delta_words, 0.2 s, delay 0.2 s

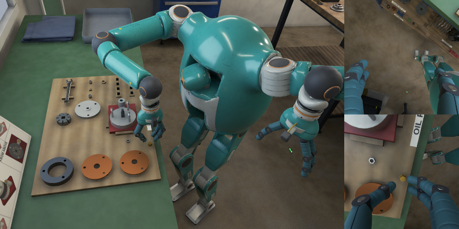R -29 759 656, -1 100 0, 91 0 41, 22, tips 0 -20 145, 12 19 147, -12 19 147. L 341 557 451, -1 100 -1, -66 0 75, 126, tips 0 75 145, 12 -74 147, -12 -74 147. Base. Camera 822, 5 69 72, 100 -7 0

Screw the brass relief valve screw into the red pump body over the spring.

R right 1 down 14 ccw 4t500500500i500500500m500500500 L right 0 B500500500
